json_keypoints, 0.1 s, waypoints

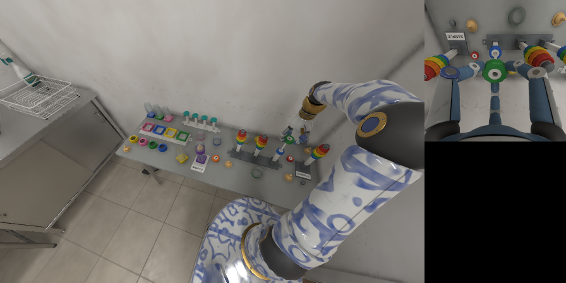R 520 -46 1056, 0 0 -100, 49 87 0, 41, tips 0 -29 146, 24 14 147, -25 14 146. Base. Camera 10 174 1593, 56 19 -80, 32 -95 0
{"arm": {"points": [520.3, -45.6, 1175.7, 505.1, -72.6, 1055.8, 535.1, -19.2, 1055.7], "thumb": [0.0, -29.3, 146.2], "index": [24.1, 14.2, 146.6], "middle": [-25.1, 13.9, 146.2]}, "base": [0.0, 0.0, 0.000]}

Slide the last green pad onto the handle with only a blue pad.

{"arm": {"points": [520.3, -46.5, 1156.6, 508.5, -65.5, 1036.4, 531.2, -24.9, 1036.8], "thumb": [0.0, -21.3, 143.7], "index": [13.2, 7.8, 142.4], "middle": [-14.5, 7.9, 142.2]}, "base": [0.0, -0.9, 0.000]}
